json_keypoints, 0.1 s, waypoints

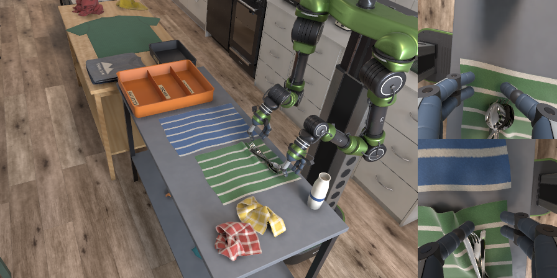R 366 -68 44, 0 0 -100, -100 0 0, 36, tips 0 -27 146, 12 26 146, -12 26 146. L 352 184 42, 0 0 -100, 99 11 0, 36, tips 0 27 145, 12 -26 147, -12 -26 146. Base. Camera 1150 924 1083, -35 -67 -65, -90 42 5
{"right": {"points": [366.2, -68.0, 164.4, 393.9, -68.2, 44.3, 337.9, -68.4, 44.4], "thumb": [0.0, -27.2, 145.8], "index": [11.5, 26.2, 146.3], "middle": [-11.5, 25.6, 146.3]}, "left": {"points": [352.3, 183.4, 162.3, 380.0, 187.1, 42.3, 324.4, 180.7, 42.3], "thumb": [0.0, 27.0, 145.1], "index": [11.5, -26.2, 147.0], "middle": [-11.5, -26.0, 146.3]}, "base": [0.0, 0.0, 0.000]}

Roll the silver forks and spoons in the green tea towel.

{"right": {"points": [365.5, -68.3, 145.3, 392.8, -68.6, 25.2, 337.7, -68.7, 25.3], "thumb": [0.0, -27.2, 146.0], "index": [11.5, 25.8, 146.3], "middle": [-11.5, 25.4, 146.1]}, "left": {"points": [340.5, 181.5, 143.3, 368.4, 185.0, 23.3, 312.5, 178.6, 23.3], "thumb": [0.0, 27.7, 145.2], "index": [11.5, -26.0, 147.1], "middle": [-11.5, -26.2, 146.2]}, "base": [0.0, -0.1, 0.001]}
